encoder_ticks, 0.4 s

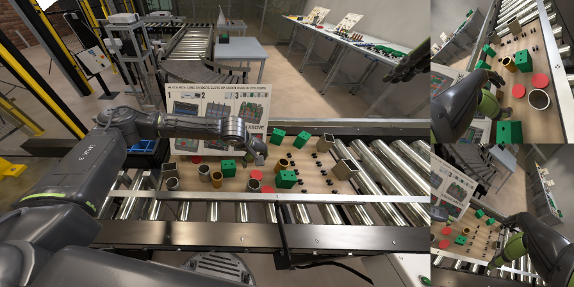R joints 138 64 -90 108 -83 98 -136, 404 -295 436, 0 0 -100, 100 0 0, 96, tips 15 -12 123, 21 106 124, 4 106 125, -13 107 122, -28 104 102. L joints 83 20 -92 103 60 -57 38, 451 -74 99, 1 1 -100, -61 79 0, 57, tips 15 -11 124, 24 -82 125, 6 -83 125, -10 -40 66, -21 -39 60. Torso joints 463. Base. Head 10 47. Camera 102 12 559, 67 12 -73, 17 -98 0
3615,2776,1028,3273,1109,3164,504,96,15,-12,123,21,106,124,4,106,125,-13,107,122,-28,104,102,2997,2271,1001,3221,2734,1402,2486,57,15,-11,124,24,-82,125,6,-83,125,-10,-40,66,-21,-39,60,463,0,0,2048,2162,2582

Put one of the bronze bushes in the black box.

3615,2774,1029,3274,1110,3164,506,96,15,-12,123,21,106,124,4,106,125,-13,107,122,-28,104,102,2994,2212,1007,3141,2739,1409,2469,57,15,-11,124,24,-82,125,6,-83,125,-10,-40,65,-21,-39,59,463,0,0,2048,2162,2582
